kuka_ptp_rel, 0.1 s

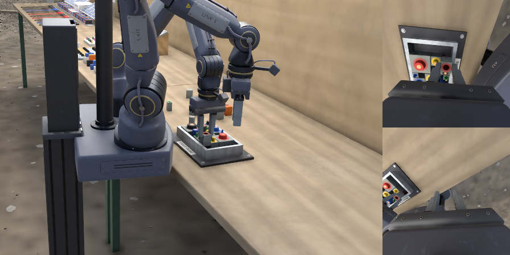R joints 17 -9 4 122 -21 63 13, 290 -323 1082, 0 0 -100, -30 -95 0, 33. L joints -35 45 13 117 -38 40 -1, 297 -45 936, 0 0 -100, -99 -17 0, 28. Torso joints 575. Base. Camera -195 -1515 1534, 27 90 -35, 96 -27 5

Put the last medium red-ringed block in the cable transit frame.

L: PTP_REL {A1 -0.07, A2 0.30, A3 -0.21, A4 0.04, A5 -0.22, A6 -0.36, A7 0.17}
L: GRIP(18.3)
